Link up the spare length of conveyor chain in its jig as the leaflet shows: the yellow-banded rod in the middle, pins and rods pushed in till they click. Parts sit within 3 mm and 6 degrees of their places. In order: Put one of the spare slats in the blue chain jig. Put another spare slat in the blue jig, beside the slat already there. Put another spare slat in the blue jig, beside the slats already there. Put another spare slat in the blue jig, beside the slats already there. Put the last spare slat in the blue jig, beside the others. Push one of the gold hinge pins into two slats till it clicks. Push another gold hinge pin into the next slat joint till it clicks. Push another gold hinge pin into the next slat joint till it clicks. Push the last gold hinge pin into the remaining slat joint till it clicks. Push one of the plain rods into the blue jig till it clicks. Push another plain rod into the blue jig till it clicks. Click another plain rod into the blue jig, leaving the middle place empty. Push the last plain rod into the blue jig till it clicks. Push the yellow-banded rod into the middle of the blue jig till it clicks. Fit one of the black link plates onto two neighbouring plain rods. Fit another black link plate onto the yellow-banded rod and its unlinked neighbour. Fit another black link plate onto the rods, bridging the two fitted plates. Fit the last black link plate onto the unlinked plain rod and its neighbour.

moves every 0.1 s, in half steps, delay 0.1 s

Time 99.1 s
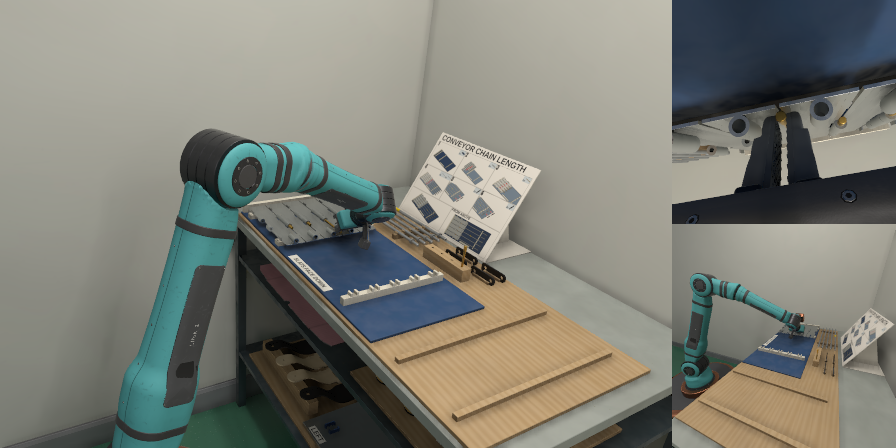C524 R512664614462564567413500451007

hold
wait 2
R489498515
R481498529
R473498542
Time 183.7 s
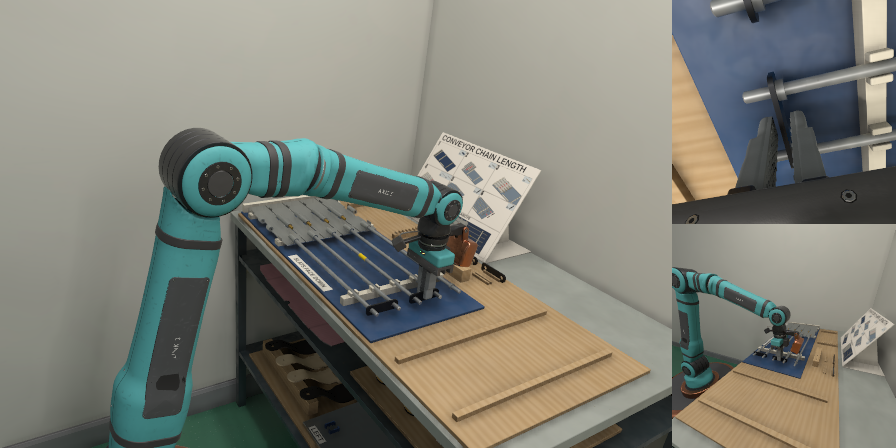C524 R562665527501600500451500587014

R499496497
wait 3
R499472497
R500446500500502500500
R508418514500512500500
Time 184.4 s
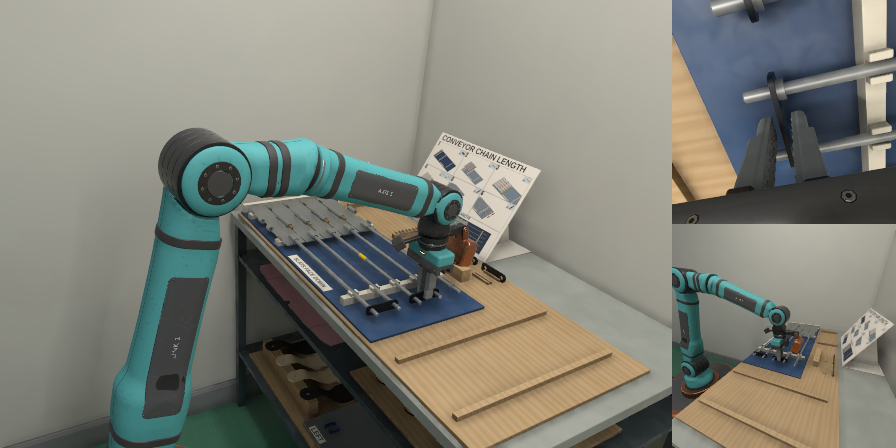C524 R562663527500600500451500587014

R521408535500526500500
R541430566500546500500
R559460592500564500503
R568486610500576500500
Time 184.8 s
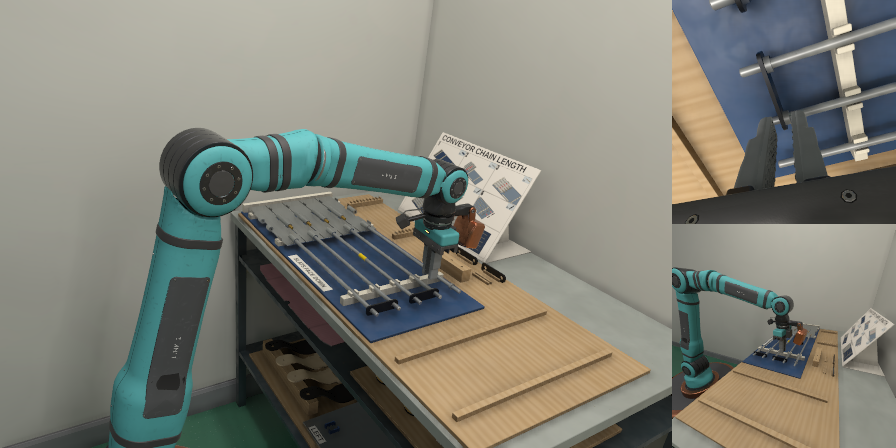C524 R566650534501600500465500593014

R573500619500582500500
R573504620500584500500
R573504619502584500500
R573506620502582500500
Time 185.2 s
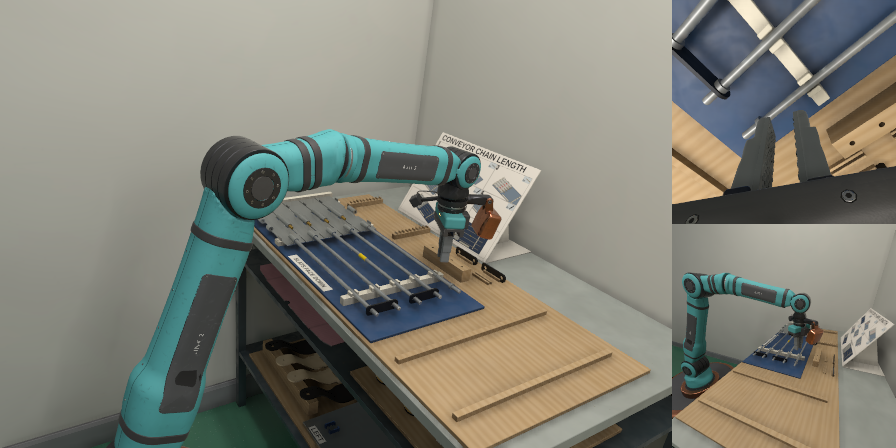C524 R577650552500600500509500600017

R574506621502582500500
R573506619500582500500
R574506619500582500500
R574508619502582499500
